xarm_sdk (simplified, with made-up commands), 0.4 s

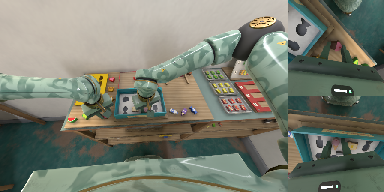R 377 -29 43, 0 0 -100, -32 95 0, 31. L 367 174 34, -1 0 -100, -51 86 0, 34. Base. Camera 159 -5 488, 56 -4 -83, -7 -100 0
right.set_servo_cartesian([377.1, -29.2, 43.0, -179.8, 0.1, -161.2])
right.set_gripper_position(240)
left.set_servo_cartesian([366.8, 173.9, 34.3, 179.8, -0.2, -149.4])
left.set_gripper_position(262)
base.move(0.0, 0.0, 0.0)

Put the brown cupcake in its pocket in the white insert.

right.set_servo_cartesian([377.2, -29.0, 47.2, -179.8, 0.1, -161.2])
right.set_gripper_position(292)
left.set_servo_cartesian([367.2, 174.0, 38.8, 179.9, -0.2, -149.4])
left.set_gripper_position(224)
base.move(0.0, -0.1, 0.0)
